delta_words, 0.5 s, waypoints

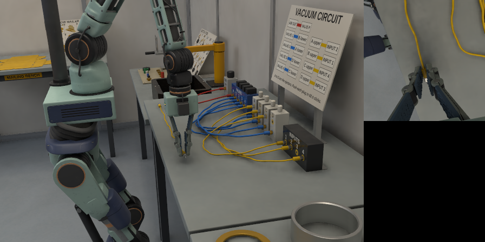R -22 523 1189, 0 100 0, 98 0 18, 10. Base. Camera 564, -2 34 94, 100 5 0

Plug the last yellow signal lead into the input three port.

R right 67 up 86 near 30 ccw 8 close 10 B500500500
